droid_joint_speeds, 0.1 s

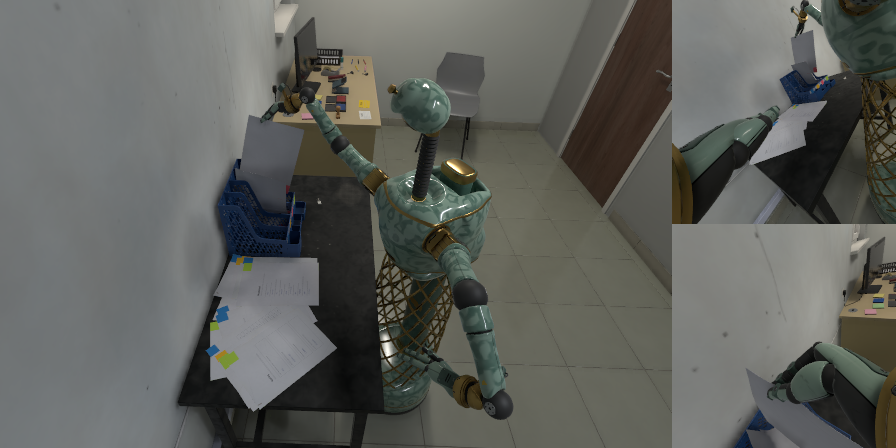R joints 140 86 103 70 47 94 -91, 318 -603 486, 84 -6 -54, -22 -95 -23, 0, tips 14 32 106, 17 40 105, 3 40 105. L joints 129 45 -51 68 -134 103 45, 261 380 228, -15 -39 -91, -53 81 -26, 25, tips 46 -87 62, 22 -121 81, 4 -129 85. Torso joints 651. Camera 696 653 1102, -37 -66 -66, -88 47 2

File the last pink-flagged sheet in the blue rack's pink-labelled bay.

[-0.31, 0.47, -0.36, 0.36, 0.27, -0.48, 0.25, 1.00, 0.000, 0.000, 0.000, 0.000, 0.000, 0.000, 0.000, 0.000, 0.000, 0.00, 0.00, 0.00, 0.00, 0.00, 0.00, 0.00, 0.70, 0.000, 0.000, 0.000, 0.000, 0.000, 0.000, 0.000, 0.000, 0.000, 0.000]
